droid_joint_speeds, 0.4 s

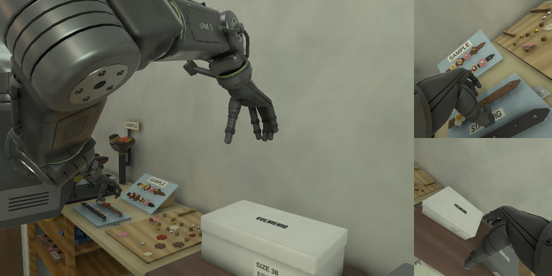R joints 36 121 -12 124 112 -64 26, 372 -372 419, 0 0 -100, 100 0 0, 81, tips 13 -10 103, 18 89 104, 3 90 105, -11 90 102, -24 88 86. L joints 85 85 -115 107 54 -28 49, 463 406 66, 1 -10 -99, -100 -5 0, 25, tips 13 -13 90, 13 -65 91, 5 -36 62, -8 -34 55, -17 -32 50. Torso joints 758. Base. Camera -104 -767 494, 68 72 -13, 73 -68 2

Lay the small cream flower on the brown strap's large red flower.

[0.01, 0.00, -0.01, 0.00, 0.00, 0.00, 0.00, 0.00, 0.000, 0.000, 0.000, 0.000, 0.000, 0.000, 0.000, 0.000, 0.000, 0.000, 0.000, 0.000, 0.000, 0.000, 0.000, -0.18, -0.34, 0.11, 0.53, -0.71, -0.63, 0.89, 0.68, 0.000, 0.000, 0.000, 0.000, 0.000, 0.000, 0.000, 0.000, 0.000, 0.000, 0.000, 0.000, 0.000, 0.000, 0.000, 0.000, 0.000, 0.000, 0.000]
